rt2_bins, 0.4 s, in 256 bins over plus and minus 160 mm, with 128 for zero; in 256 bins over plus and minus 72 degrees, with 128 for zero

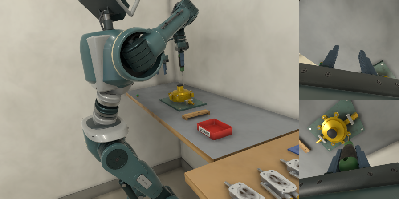R 466 120 220, 2 -1 -100, 43 90 0, 32. L 483 402 135, 0 0 -100, 50 -87 0, 50. Base. Camera -234 -866 380, 41 87 -29, 88 -45 -11

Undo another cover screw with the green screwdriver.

0 128 128 119 128 128 106 255 128 128 128 128 128 128 138 128 128 128
